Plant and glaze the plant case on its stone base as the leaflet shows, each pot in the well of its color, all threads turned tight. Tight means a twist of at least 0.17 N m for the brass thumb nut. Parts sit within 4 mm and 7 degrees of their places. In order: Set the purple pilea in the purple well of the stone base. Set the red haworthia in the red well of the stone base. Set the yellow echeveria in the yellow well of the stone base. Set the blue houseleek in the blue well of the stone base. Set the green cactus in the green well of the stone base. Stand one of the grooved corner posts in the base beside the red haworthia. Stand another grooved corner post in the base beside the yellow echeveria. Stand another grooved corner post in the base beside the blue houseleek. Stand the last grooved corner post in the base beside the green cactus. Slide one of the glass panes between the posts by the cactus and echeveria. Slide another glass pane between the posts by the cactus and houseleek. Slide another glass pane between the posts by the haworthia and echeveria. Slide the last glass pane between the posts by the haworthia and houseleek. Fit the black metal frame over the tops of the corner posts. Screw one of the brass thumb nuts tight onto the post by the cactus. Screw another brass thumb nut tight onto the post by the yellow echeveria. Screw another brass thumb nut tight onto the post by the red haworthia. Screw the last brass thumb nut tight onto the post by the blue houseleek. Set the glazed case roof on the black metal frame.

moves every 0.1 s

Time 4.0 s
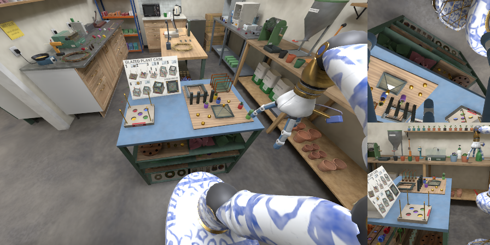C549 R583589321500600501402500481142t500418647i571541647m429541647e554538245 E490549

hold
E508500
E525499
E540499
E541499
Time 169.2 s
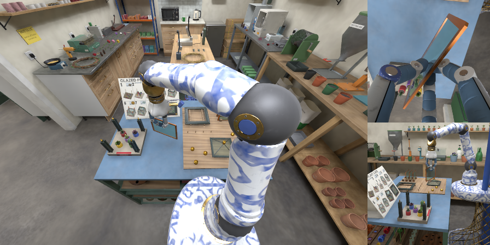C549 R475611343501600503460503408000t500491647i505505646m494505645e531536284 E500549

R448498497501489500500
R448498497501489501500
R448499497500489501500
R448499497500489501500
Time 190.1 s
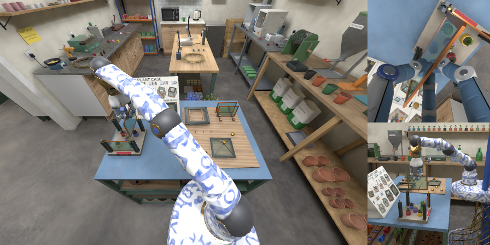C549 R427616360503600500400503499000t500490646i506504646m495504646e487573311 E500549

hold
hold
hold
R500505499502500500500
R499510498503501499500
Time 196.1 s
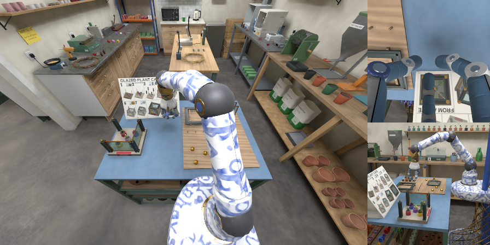C549 R479635381503600508411499546023t500481646i517509646m484509647e520550309 E500549

R549500519502516502500
R549500519502516501500
R549500519502516502500
R550501519502516502500
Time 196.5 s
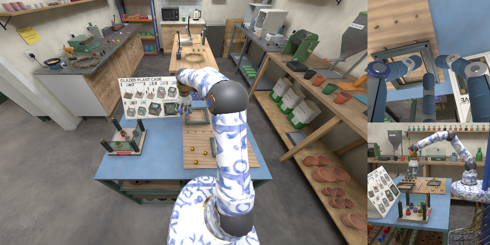C549 R503635390501599510427494568023t500481646i517509646m484509647e528550310 E500549

R550501519502516502500
R549501519502516502500
R550501519502516502500
R550500519502516502500
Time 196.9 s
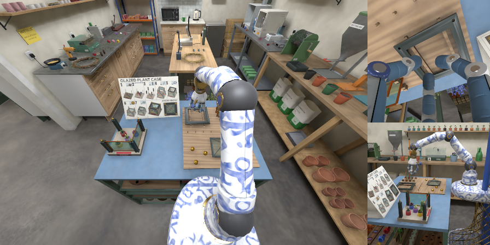C549 R525636399501599513446490584023t500481646i517509646m484509647e535551313 E500549

R550500519501515502500
R549501519502515502500
R549501519502514502500
R549500519502514502500
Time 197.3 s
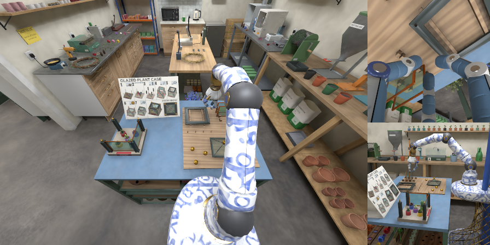C549 R546636407500599514466487593023t500481646i517509646m484509647e543556319 E500549

R550500519502513502500
R549501519502512503500
R549501519501511502500
R548501519501511502500
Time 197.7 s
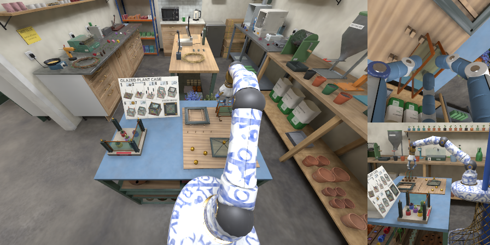C549 R565636415499599516483484597023t500481646i517509646m484509647e552567327 E500549

R541504516501509501500
R532507512502506501500
R518509507501503500500
R508511503501502500500
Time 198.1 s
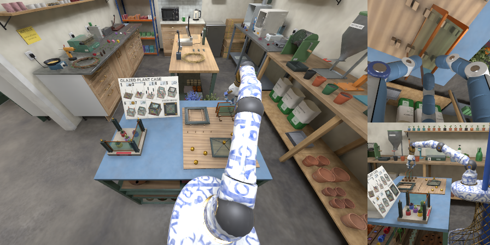C549 R582639421499599517495483598023t500481646i517509646m484509647e559579332 E500549

R501508501
hold
hold
hold
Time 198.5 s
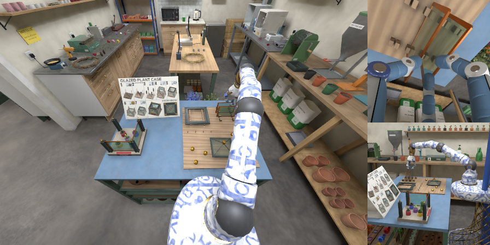C549 R582641422499598518496482598023t500481646i517509646m484509647e560579332 E500549

R498506499
R497514497
R497521497
R499524498
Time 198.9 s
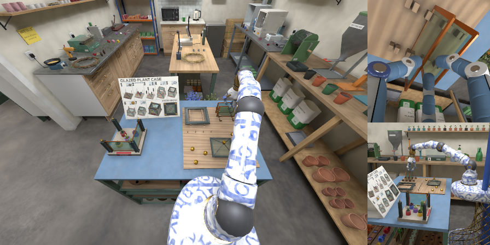C549 R581646421499598518496482598023t500481646i517509646m484509647e559578332 E500549

R500520499
R500513499
R500507500
hold
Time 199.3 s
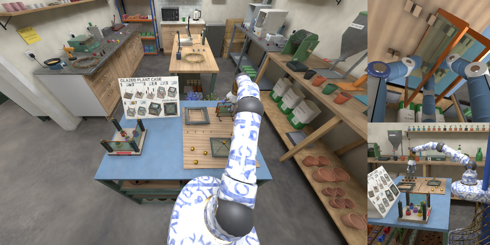C549 R581653421499598518496482598023t500481646i517509646m484509647e559578332 E500549

R500500500
hold
Rt500502500i498499500m503499500
Rt500504500i496498500m505497500
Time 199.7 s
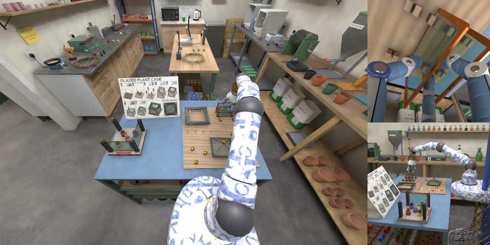C549 R581653421499598518496482598021t500482646i516509646m485509647e559578332 E500549

hold
Rt500504500i496498500m505497499
Rt500504500i496498500m505497499
Rt500504500i496498500m505497500
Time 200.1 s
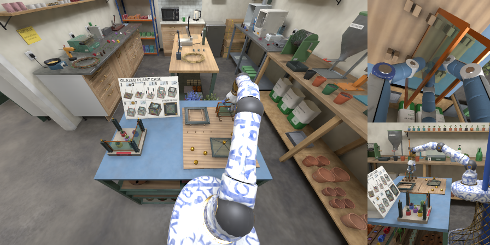C549 R581653421499598518496482598009t500487646i511507647m490506646e559578332 E500549

Rt500504500i496498500
Rt500504500i496497500m504498500
Rt500499500i496497500m505497500
Ri495497500
